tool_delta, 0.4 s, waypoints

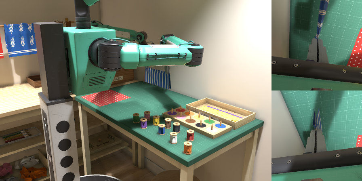R 196 412 1644, 1 99 17, -79 11 -61, 2. L 70 412 1811, 17 98 -6, -79 10 -61, 2. Base. Camera 1395, -1 31 95, 100 2 0

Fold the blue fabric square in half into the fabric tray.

R577490486505501499499 L577491507506500500499 B500500500
